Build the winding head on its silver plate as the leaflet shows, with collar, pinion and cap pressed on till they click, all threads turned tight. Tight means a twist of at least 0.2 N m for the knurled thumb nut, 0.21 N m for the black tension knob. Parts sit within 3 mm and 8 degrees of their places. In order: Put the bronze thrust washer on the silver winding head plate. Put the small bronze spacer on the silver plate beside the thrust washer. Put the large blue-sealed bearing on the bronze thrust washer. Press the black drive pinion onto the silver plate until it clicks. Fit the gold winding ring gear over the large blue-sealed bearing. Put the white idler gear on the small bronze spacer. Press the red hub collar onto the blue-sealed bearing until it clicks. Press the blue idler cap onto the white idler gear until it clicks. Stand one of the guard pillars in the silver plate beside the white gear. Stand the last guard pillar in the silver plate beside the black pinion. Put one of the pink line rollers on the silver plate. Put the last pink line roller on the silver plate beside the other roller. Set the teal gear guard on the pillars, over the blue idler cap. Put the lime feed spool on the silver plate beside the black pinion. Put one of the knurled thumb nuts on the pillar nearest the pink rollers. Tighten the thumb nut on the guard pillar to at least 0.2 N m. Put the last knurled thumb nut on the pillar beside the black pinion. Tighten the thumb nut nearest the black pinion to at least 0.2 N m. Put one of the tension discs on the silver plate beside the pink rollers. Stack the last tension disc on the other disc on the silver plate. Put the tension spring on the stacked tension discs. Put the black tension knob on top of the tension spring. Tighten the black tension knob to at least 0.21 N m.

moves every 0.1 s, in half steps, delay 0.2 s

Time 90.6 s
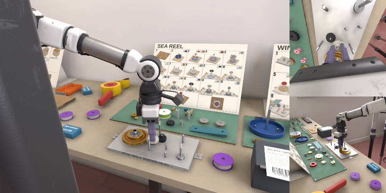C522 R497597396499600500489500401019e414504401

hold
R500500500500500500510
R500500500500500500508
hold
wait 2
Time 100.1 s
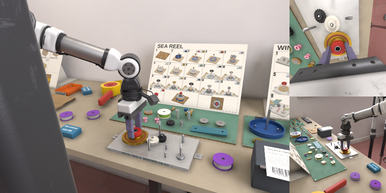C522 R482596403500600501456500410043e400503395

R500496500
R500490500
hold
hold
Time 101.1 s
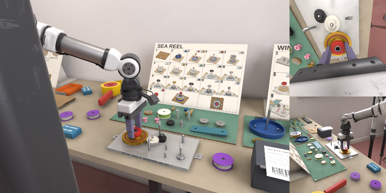C522 R482596403500600500456500410043e400502395

hold
hold
R500500500500500500510
R500500500500500500508
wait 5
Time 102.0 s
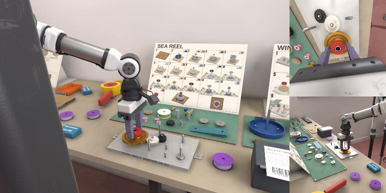C522 R482596403499600500456500410051e400502395

hold
R500482500
R502462502498500500500
R514444513
R531440529
R555452554
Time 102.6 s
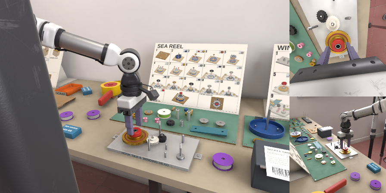C522 R483589404500600500456500410051e399499394

R572474571
R582496579
R584508580500500500479
R582516579
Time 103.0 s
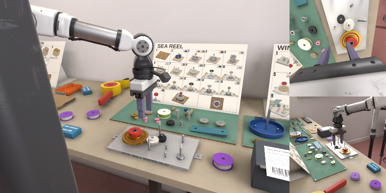C522 R496583417499600499456499410051e412499399

R582518581
R584518582
R584518582
R584520582
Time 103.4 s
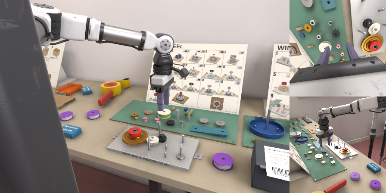C522 R513586434499600499456499410038e431506405

R582520581
R575526574
R563530563
R539532540
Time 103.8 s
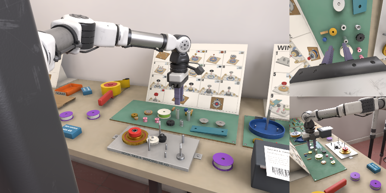C522 R532590451499600499456499410030e454514406

R517530520
R503520507
hold
hold
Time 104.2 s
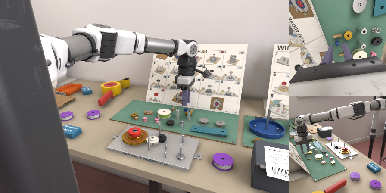C522 R535595455499600500456499410030e463519404

hold
R500504500
R500512500
R500522500
R500526500
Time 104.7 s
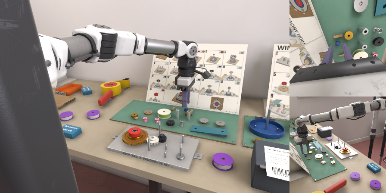C522 R535596455499600500456500410030e463520404

R500524500
R500516500
hold
hold
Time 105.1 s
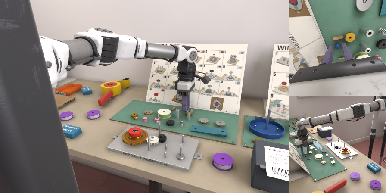C522 R535601455499600500456500410030e464522404

R500500500502500500470
hold
hold
hold
